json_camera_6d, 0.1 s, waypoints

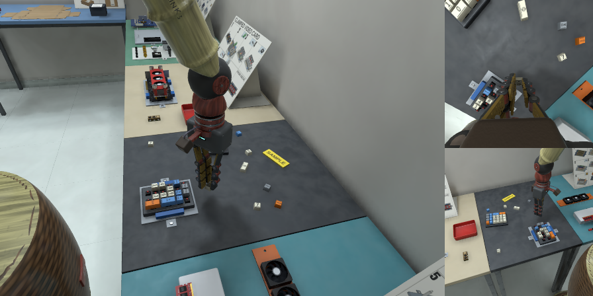R -33 83 669, -3 78 62, 83 37 -42, 14. Camera 552, 5 -78 -62
{"arm": {"position": [-0.033, 0.083, 0.669], "rotation": [0.555, -0.505, 0.661, 0.831, 0.369, -0.416], "gripper": 0.014}}

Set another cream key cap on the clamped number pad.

{"arm": {"position": [-0.153, 0.097, 0.642], "rotation": [0.903, -0.235, 0.358, 0.426, 0.580, -0.694], "gripper": 0.010}}
